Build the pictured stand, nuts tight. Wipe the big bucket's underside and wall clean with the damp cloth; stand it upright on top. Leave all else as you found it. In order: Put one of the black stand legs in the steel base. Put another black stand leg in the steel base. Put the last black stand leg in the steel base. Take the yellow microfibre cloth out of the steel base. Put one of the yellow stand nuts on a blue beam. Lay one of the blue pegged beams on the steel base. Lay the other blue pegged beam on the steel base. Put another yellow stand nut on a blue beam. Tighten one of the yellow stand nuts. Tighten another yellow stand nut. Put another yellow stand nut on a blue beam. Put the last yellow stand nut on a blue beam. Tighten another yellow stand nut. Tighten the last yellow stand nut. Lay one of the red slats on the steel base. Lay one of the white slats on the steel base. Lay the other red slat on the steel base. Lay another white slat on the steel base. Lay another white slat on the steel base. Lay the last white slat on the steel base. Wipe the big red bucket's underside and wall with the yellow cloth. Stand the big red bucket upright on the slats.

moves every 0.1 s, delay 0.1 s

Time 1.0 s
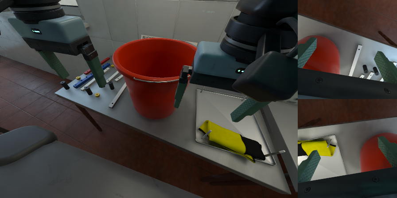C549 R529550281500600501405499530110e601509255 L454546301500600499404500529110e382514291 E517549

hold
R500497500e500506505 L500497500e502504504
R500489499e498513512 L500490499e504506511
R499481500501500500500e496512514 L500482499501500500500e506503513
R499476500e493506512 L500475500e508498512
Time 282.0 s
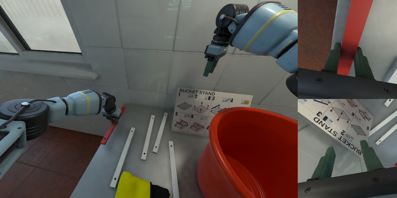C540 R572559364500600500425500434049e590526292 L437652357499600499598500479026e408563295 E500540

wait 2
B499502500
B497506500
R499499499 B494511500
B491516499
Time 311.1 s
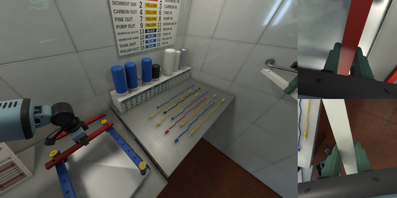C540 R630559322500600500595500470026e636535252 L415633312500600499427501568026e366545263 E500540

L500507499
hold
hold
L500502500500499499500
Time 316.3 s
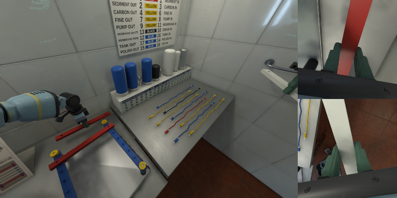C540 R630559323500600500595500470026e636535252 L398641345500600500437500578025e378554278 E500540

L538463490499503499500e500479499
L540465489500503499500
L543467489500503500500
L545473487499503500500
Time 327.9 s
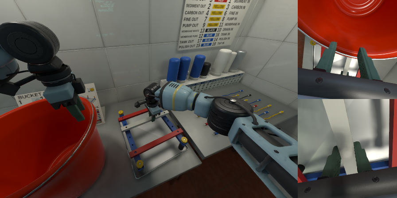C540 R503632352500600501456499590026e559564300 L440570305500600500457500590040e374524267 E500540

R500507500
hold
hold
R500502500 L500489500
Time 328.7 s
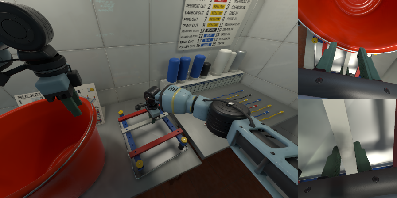C540 R503636352500600501456499590026e559566300 L440563306500600500457500590040e375521267 E500540

hold
hold
R500496501
R503481502500498500500
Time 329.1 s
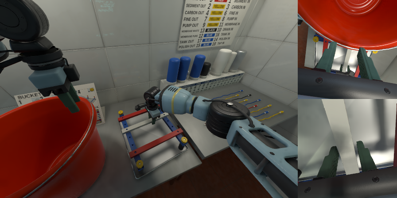C540 R503637351500600501456499590036e558566299 L440560305500600500456500590040e376520267 E500540

R507465503500494500512
R512459505500489500500
R518460508500484500500
R520460510500482500500
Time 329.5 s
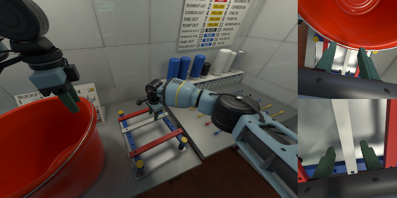C540 R505626353500600501450499587048e562559300 L440560305500600500457500590040e376520267 E500540

R520460510499482499500
R520459510499482499500
R520460510500482500500
R520460510500482500500
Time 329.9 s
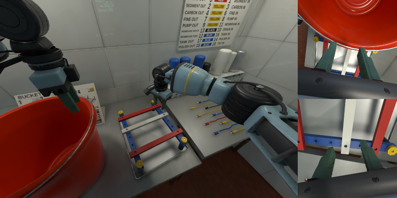C540 R515606357500600501426500567048e568550301 L440560305500600500456500590040e376520267 E500540

R520460510500482500500
R520460510500482500500
R520460509500482500500
R520459510500482500500
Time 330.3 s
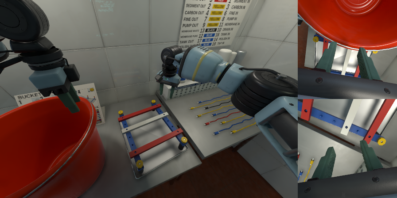C540 R524588362499600501411499545048e570541300 L440560305500600500456500590040e376520267 E500540

R520460510500482499500
R519460510500482499500
R519460510500482500500
R517466508500484500500
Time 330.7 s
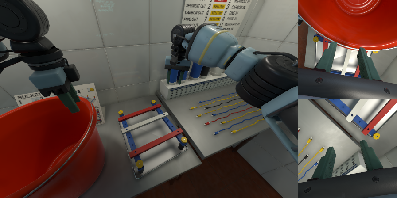C540 R533570366500600501402499519048e568533299 L440560305500600500456500590040e376520267 E500540

R513474506500488499500
R507486504500493499500
hold
hold
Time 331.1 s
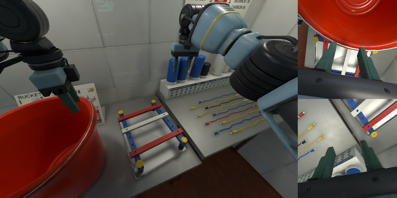C540 R538559368499600501400499500048e559527297 L440560306500600500456500590040e376520267 E500540

hold
hold
B500501500
B499502501
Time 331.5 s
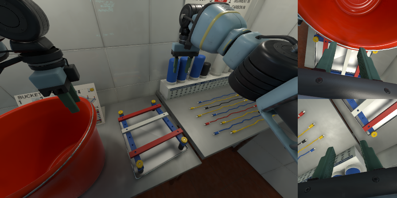C540 R538559369500600501400500500048e559527297 L440560305500600500457500590040e376520267 E500540

B499504501
B499506501
B498508502
B498510503
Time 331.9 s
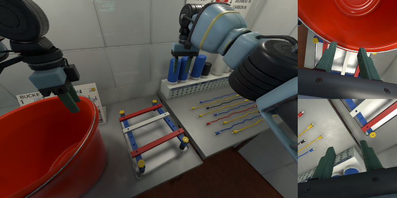C540 R538559369500600501400500500048e559527297 L440560305500600500456500590040e375520267 E500540

B498512503
B497513503
B496514503
B496516504
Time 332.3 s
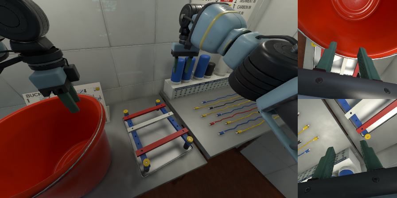C540 R538559368500600501400500500048e559527297 L440560305500600500456500590040e376520267 E500540

B496518505
B496520505
B495521505
B495522505
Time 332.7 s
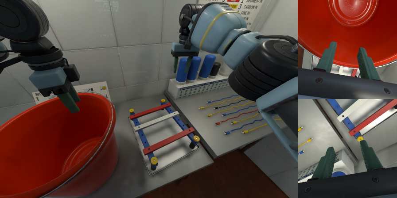C540 R538559369500600501400500500048e559527297 L440560305500600500456500590040e375520267 E500540

B494524506
B494526507
B494527507
B494528507
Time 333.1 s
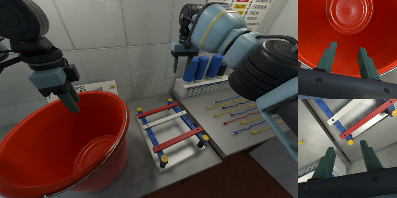C540 R538559369500600501400500500048e561527298 L440560306500600500456500590040e377520268 E500540

B493529507
B493530507
B493532508
B492532508
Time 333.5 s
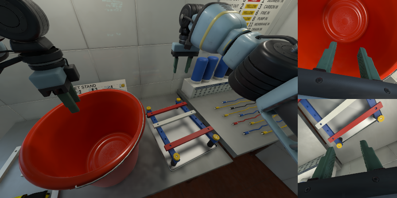C540 R538559369500600501400500500048e561527298 L440560305500600500456500590040e377520268 E500540

B492533508
B492535508
B492536509
B491536509
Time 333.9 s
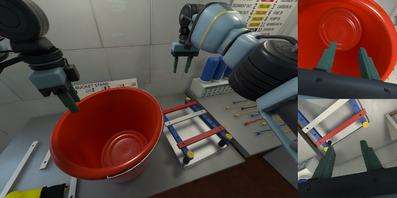C540 R538559369500600501400500500048e561527298 L440560305500600500456500590040e377520268 E500540

B491537510
B491538510
B491538509
B491539509
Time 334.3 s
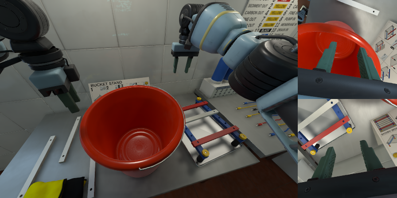C540 R538559369500600501400500500048e559527297 L440560306500600500456500590040e376520267 E500540

B491540510
B491540510
B491540510
B491540510
